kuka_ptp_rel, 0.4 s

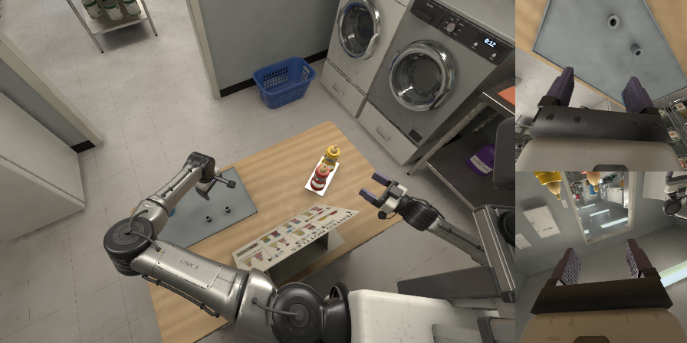R joints 29 39 -59 123 3 -19 -138, 457 -25 242, 59 81 -5, -81 59 0, 74. L joints 91 81 -114 96 88 -67 -99, 423 550 159, 0 0 -100, -91 41 0, 80. Torso joints 553. Base. Camera 47 287 1002, 48 10 -87, 13 -99 -4

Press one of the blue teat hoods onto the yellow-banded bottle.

L: PTP_REL {A1 -3.84, A2 3.44, A3 1.37, A4 -12.07, A5 5.03, A6 2.38, A7 -13.19}
